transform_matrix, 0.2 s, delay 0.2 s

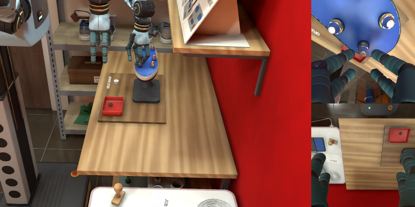R 359 -200 418, 0 0 -100, 0 100 0, 112, tips 19 -66 131, 19 66 131, -19 66 131, -19 -66 131. L 475 61 249, -12 -8 -99, 59 -80 -1, 25, tips 18 20 131, 19 -20 131, -19 -21 131, -19 21 131. Base. Camera 496 -1264 940, 4 82 -57, 100 -2 5
right matrix: -1.000 0.000 -0.001 0.359 0.000 1.000 0.002 -0.200 0.001 0.002 -1.000 0.418; gripper: 0.112; thumb: 0.019 -0.066 0.131; index: 0.019 0.066 0.131; middle: -0.019 0.066 0.131; ring: -0.019 -0.066 0.131
left matrix: 0.796 0.594 -0.117 0.475 0.589 -0.805 -0.075 0.061 -0.139 -0.009 -0.990 0.249; gripper: 0.025; thumb: 0.018 0.020 0.131; index: 0.019 -0.020 0.131; middle: -0.019 -0.021 0.131; ring: -0.019 0.021 0.131
base: 0.000 0.000 0.000

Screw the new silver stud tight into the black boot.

right matrix: -1.000 0.000 0.000 0.359 0.000 1.000 0.002 -0.200 0.000 0.002 -1.000 0.418
left matrix: -0.068 0.998 -0.001 0.490 0.988 0.067 -0.138 0.053 -0.137 -0.010 -0.990 0.250; middle: -0.019 -0.020 0.131; ring: -0.019 0.020 0.131
